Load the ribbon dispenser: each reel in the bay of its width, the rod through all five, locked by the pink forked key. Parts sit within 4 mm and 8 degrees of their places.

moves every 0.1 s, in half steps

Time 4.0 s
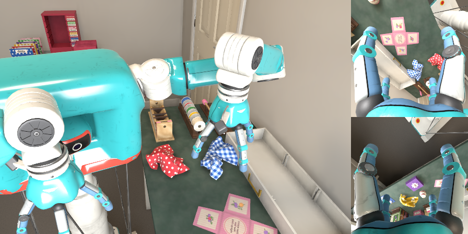C533 R452602319499600500592500540126t500427623i572500623m500572623r428500623e390569292 L528592359500600500408500460126t500573623i573500623m500427623r427500623e563564419

B515460484
B511458491
B507457499
L499496507 B504456507
L499496507 B500455515
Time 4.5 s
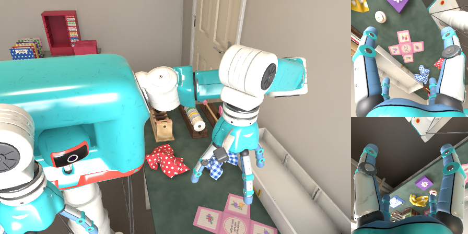C533 R449602309500600501595500532126t500427623i572500623m500572623r428500623e383569288 L528592343500600500405500468126t500573623i573500623m500427623r427500623e569564397

B494454520
B486456509
B477460480
B470461474
B463462473
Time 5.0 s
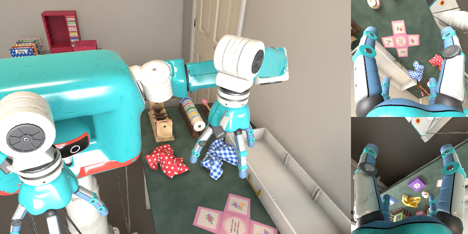C533 R450602319499600501592500539126t500427623i572500623m500572623r428500623e387569292 L526592359500600500408500461126t500573623i573500623m500427623r427500623e564564415

B457463473
B449464473
B443465473
L496496504 B438466473
B433468473
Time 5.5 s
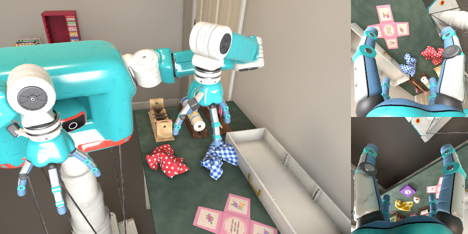C533 R440602345499600501592500539126t500427623i572500623m500572623r428500623e378569315 L516592385500600500408500461126t500573623i573500623m500427623r427500623e554564439

B428469473
B426470473
B425472472
B424473472
B425475472
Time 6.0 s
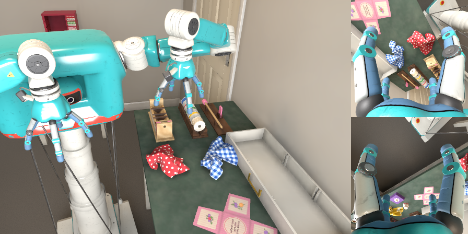C533 R425602380499600501592500539126t500427623i572500623m500572623r428500623e363569350 L501592420500600500408500461126t500573623i573500623m500427623r427500623e540564473

B426476472
B429478472
B431479472
B437480472
B441481472
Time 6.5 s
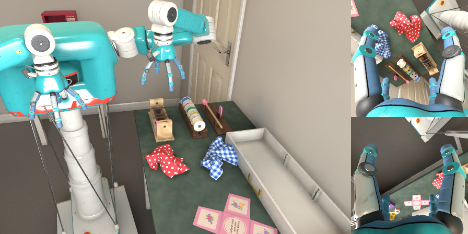C533 R412602413500600500592500539126t500427623i572500623m500572623r428500623e349569383 L488592453500600500408500461126t500573623i573500623m500427623r427500623e526564506

L501498499 B447482472
B453483472
B461484472
R501500499 B468484471
B476485471
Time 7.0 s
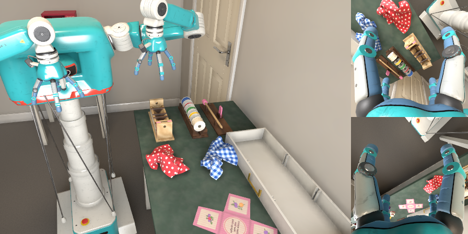C533 R404602432500600500592500539126t500427623i572500623m500572623r428500623e341569404 L480592472500600500408500461126t500573623i573500623m500427623r427500623e518564527

B485485472
B493485474
B497484490
R503498497 L503500500 B498484514
B499484537
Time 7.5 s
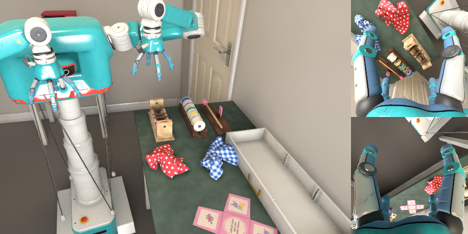C533 R403602433499600501593500538126t500427623i572500623m500572623r428500623e337569408 L479592472500600500407500462126t500573623i573500623m500427623r427500623e517564527

B499484553
B498486565
R501500499 L501498499 B498488570
L501498501 B498490572
B499492568
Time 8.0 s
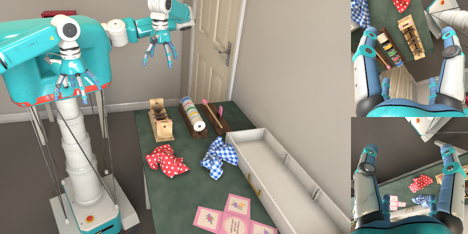C533 R419602443499600500581500559126t500427623i572500623m500572623r428500623e360569403 L484592500500600500419500441126t500573623i573500623m500427623r427500623e508564560

R500498500 B499495563
B499497556
B499499546
B500501532
R499498499 B500502516
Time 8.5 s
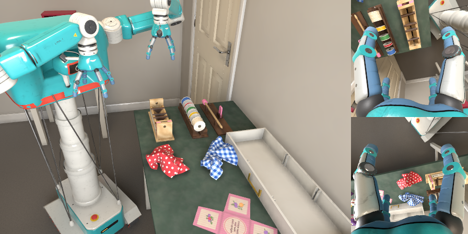C533 R428602452499600500570500571126t500427623i572500623m500572623r428500623e379569402 L483592518500600500430500429126t500573623i573500623m500427623r427500623e496563584

L501498496
hold
hold
hold
hold
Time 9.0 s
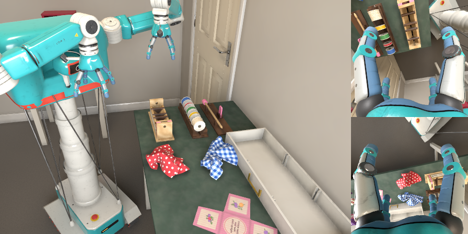C533 R429602452499600500570500572126t500427623i572500623m500572623r428500623e380569402 L483592518500600500430500428126t500573623i573500623m500427623r427500623e495564585

L510512510503498500500e493494513 B500500500
L522528521506496500500e485488530
L536548534507492501500
L551568542510490501500
L565588553514488502500
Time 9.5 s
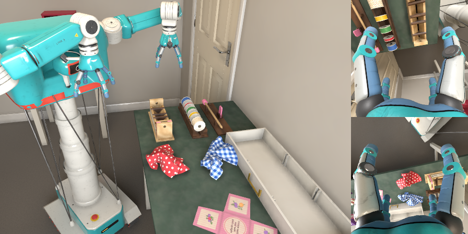C533 R429602452499600500570500572126t500427623i572500623m500572623r428500623e380569402 L493605526498600507435504424126t500573623i573500623m500427623r427500623e491563592

L574598562516484501500
L580606567518484501500
L580608567518484501500
L572614560516486501500
L559614551513490501500
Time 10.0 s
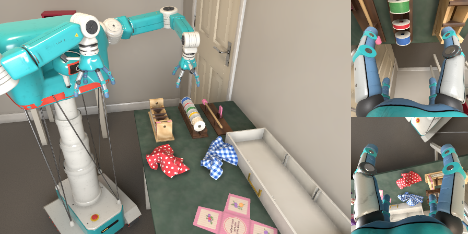C533 R429602452499600500570500572126t500427623i572500623m500572623r428500623e380569402 L513635543494597522446515417126t500573623i573500623m500427623r427500623e490570598

L539608534508492500500
L520596519504496498500
L507570510
L500546503501500499500
L499522499
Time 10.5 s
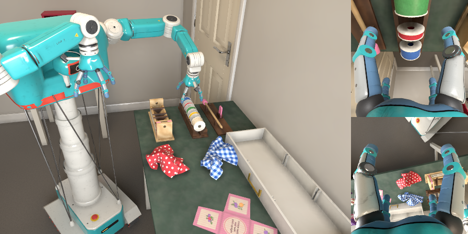C533 R429602452499600500570500572126t500427623i572500623m500572623r428500623e380569402 L518656547493596525448518416126t500573623i573500623m500427623r427500623e491581595

hold
hold
hold
L499496501
hold
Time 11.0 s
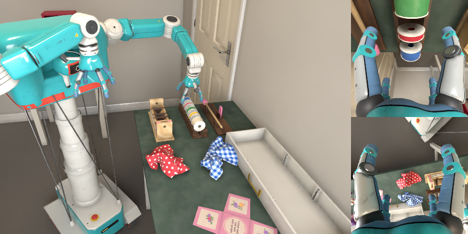C533 R429602452499600500570500572126t500427623i572500623m500572623r428500623e380569402 L518656547494597525448519416126t500573623i573500623m500427623r427500623e492581595

L499494501
hold
hold
L499496501
hold
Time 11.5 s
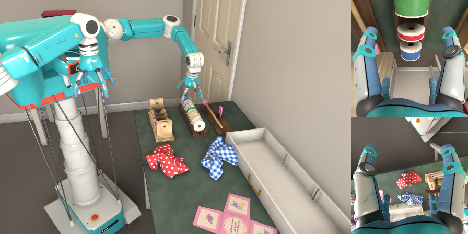C533 R429602452499600500570500572126t500427623i572500623m500572623r428500623e380569402 L518656547494597525448518416126t500573623i573500623m500427623r427500623e491581595

L499500501
L499518499
L497540497
L498556496
L498562496
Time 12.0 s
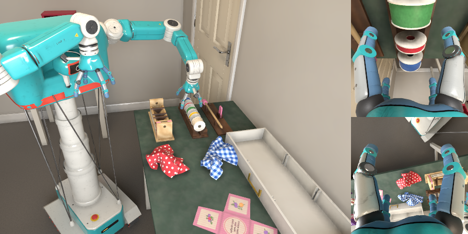C533 R429602452499600500570500572126t500427623i572500623m500572623r428500623e380569402 L518665546493597525448518416126t500573623i573500623m500427623r427500623e492586594

L498556496499502499500
L497544497
L499524499
L499506501500500500500
hold
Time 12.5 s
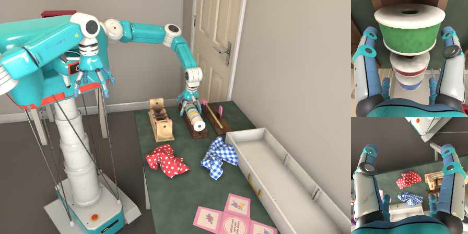C533 R429602452499600500570500572126t500427623i572500623m500572623r428500623e380569402 L517674545494597525448518417126t500573623i573500623m500427623r427500623e492592591

L499496501
Lt500507497i507500497m500499499r499500499
Lt500515492i510500495m500507502r507500502
Lt500514492m500510503r510500503
Li507500495m500510503r510500503
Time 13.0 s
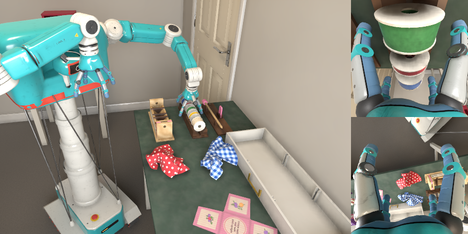C533 R429602452499600500570500572126t500427623i572500623m500572623r428500623e380569402 L517673545494597525448518417126t500586616i581500619m500434625r434500625e492592592

Li507500495m500509502r509500502
Li506500496m500506501r506500501
Lm500505501r505500501
Lm500505501r505500501
Lm500504500r504500500
Lm500503500r503500500
Lm500503500r503500500
Lm500503500r503500500
hold
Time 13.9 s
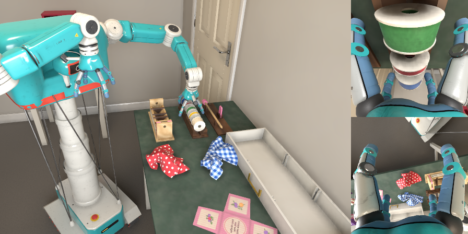C533 R429602452499600500570500572126t500427623i572500623m500572623r428500623e380569402 L517673545494597525448518417126t500588615i588500615m500446627r446500627e492592592

Lm500503500r503500500
Lm500502499r502500499
Lm500502499r502500499
Lm500502499r502500499
Lm500503499r503500499
Lm500504499r504500499
Lm500504499r504500499
Lm500504499r505500499
L500494500m500505499r506500499
L499478501m500507500r508500500
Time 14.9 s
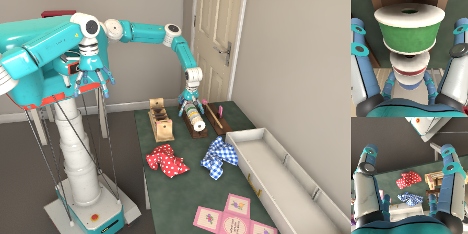C533 R429602452499600500570500572126t500427623i572500623m500572623r428500623e380569402 L517673545494597525448518417122t500588615i588500615m500453624r453500624e492592592

L497456500m500506500r509500500
L496432496r510500500
L491416489r510500499
L479422472
L466438451
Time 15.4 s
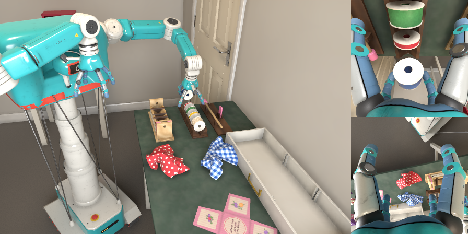C533 R429602452499600500570500572126t500427623i572500623m500572623r428500623e380569402 L516658543494597525448518417122t500588615i588500615m500452625r455500625e492583593

L450462425
L438480405
L431490396
L429492394
L429492397
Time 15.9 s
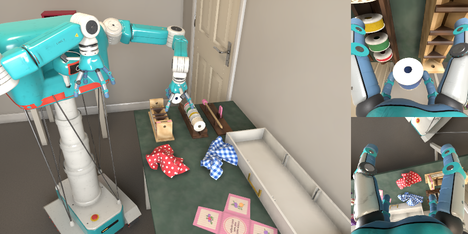C533 R429602452499600500570500572126t500427623i572500623m500572623r428500623e380569402 L501651520494597525448518417123t500588615i588500615m500451625r456500624e498591576

L432494403e513514402
L446496421e508502416
L460502440
L476516467
L488522483
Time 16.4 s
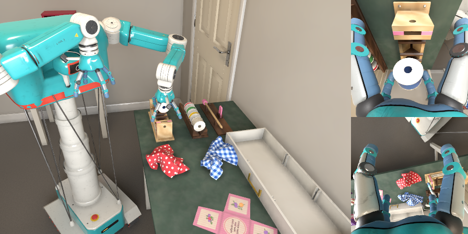C533 R429602452499600500570500572126t500427623i572500623m500572623r428500623e380569402 L486652498494597525448518417123t500588615i588500615m500451625r456500624e499595556

L496516496
hold
hold
hold
L492512506504506501500
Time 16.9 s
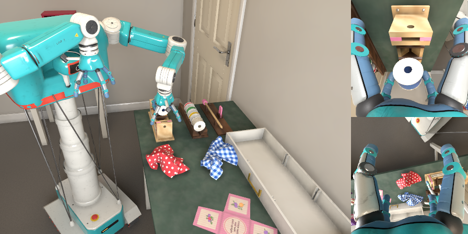C533 R429602452499600500570500572126t500427623i572500623m500572623r428500623e380569402 L486654498493597525448518417123t500588615i588500615m500451625r456500624e499597556

L485528510507514501500
L489544509
L496552504501504501500
L499546501
L499532501
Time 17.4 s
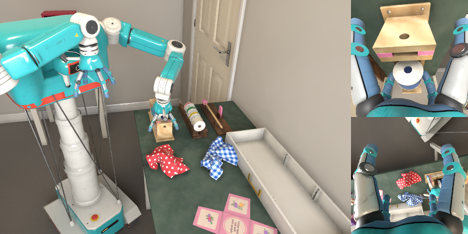C533 R429602452499600500570500572126t500427623i572500623m500572623r428500623e380569402 L484665499494596529442520421123t500588615i588500615m500451625r456500624e497602554

L499516501
L500504500
hold
hold
Lm500493500r491500500
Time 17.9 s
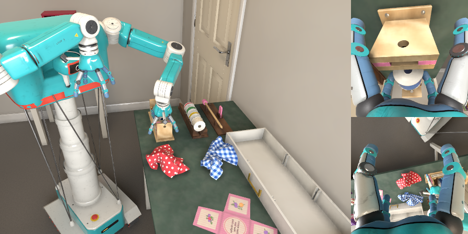C533 R429602452499600500570500572126t500427623i572500623m500572623r428500623e380569402 L484669499494596529442520421123t500588615i588500615m500451624r456500624e497604554

Lm500490499r490500500
L499498501m500490499r490500500
Lm500491499r490500499
Lm500497500r494500499
Lm500500499r497500499
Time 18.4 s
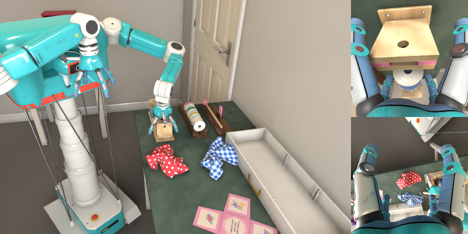C533 R429602452499600500570500572126t500427623i572500623m500572623r428500623e380569402 L484669499494596529442520421126t500588615i588500615m500440624r443500624e497604554

Lm500502500
hold
Lm500501500
hold
hold
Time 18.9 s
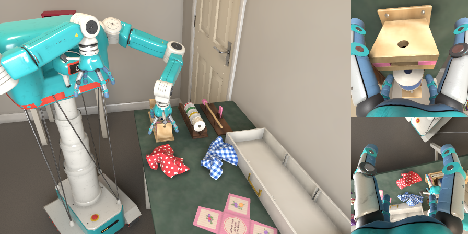C533 R429602452499600500570500572126t500427623i572500623m500572623r428500623e380569402 L484669499494596529442520421126t500588615i588500615m500442624r442500623e497604554

L499480501
L499458501
L501438501
L506428503e513454504
L521438507e514444508
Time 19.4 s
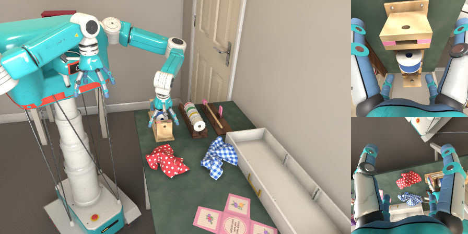C533 R429602452499600500570500572126t500427623i572500623m500572623r428500623e380569402 L485657499494596528442520421126t500588615i588500615m500442624r442500623e499597555

L540456510499498499500
L567480517499496499500
L588496523497496500500
L604508527497494500500
L611510528499494499500
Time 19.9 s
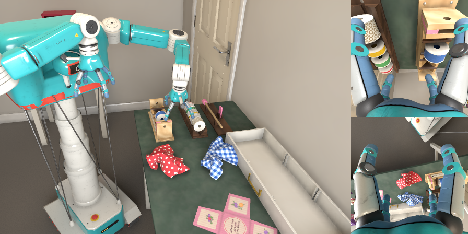C533 R429602452499600500570500572126t500427623i572500623m500572623r428500623e380569402 L504653504494596527445519419126t500588615i588500615m500442624r442500623e500590560

L604512527499496499500
L588514523499496499500
L561528517
L538544509499498499500
L517560505499500499500
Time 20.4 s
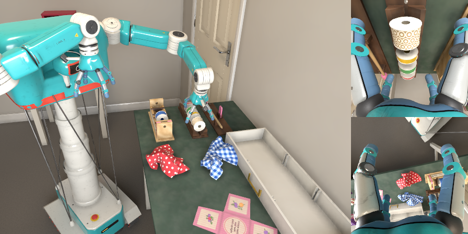C533 R429602452499600500570500572126t500427623i572500623m500572623r428500623e380569402 L526660508493596525448518416126t500588615i588500615m500442624r442500623e500592559

L506566503
L501554501
L497538500
L497518500
hold
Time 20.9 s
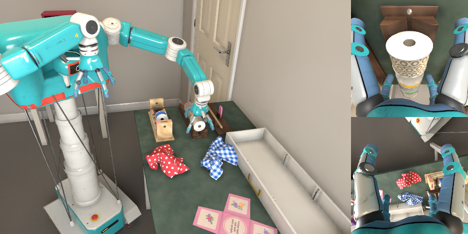C533 R429602452499600500570500572126t500427623i572500623m500572623r428500623e380569402 L526674508493597525448518417126t500588615i588500615m500442624r442500623e499599556

hold
hold
Lm500510501r510500501
hold
Lm500510501r510500501
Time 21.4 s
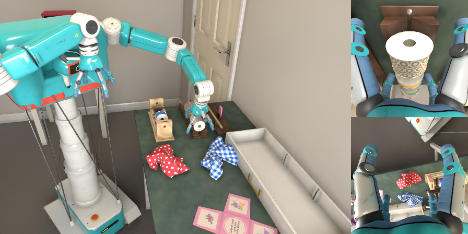C533 R429602452499600500570500572126t500427623i572500623m500572623r428500623e380569402 L526674509493597525448518417126t500588615i588500615m500446624r446500624e499599556

Lm500508500r508500500
Lr507500500
Lm500507500r509500500
Lm500508500r510500500
Lm500510500
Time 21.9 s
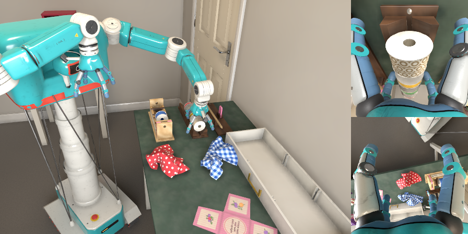C533 R429602452499600500570500572126t500427623i572500623m500572623r428500623e380569402 L526673509493597525448518417121t500588615i588500615m500453624r453500624e499599556

Lr510500500
Lm500510499
hold
hold
hold
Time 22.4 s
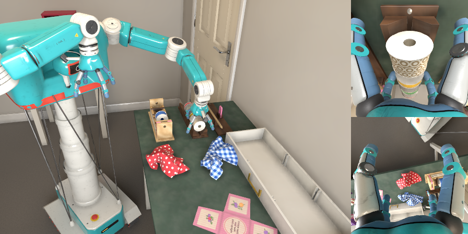C533 R429602452499600500570500572126t500427623i572500623m500572623r428500623e380569402 L526673509493597525448518417120t500588615i588500615m500454624r453500625e499599556

hold
hold
hold
hold
hold
